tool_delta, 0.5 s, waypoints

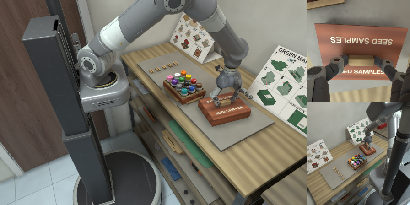R 324 696 801, 3 100 1, 96 -3 29, 57, tips 0 -36 176, 30 122 160, 0 45 179, -30 125 157. Base. Camera 1633, -2 65 76, 100 3 0

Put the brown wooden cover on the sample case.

R505501431499500501482t500522493i500492507m500464490r500492507 B500500500
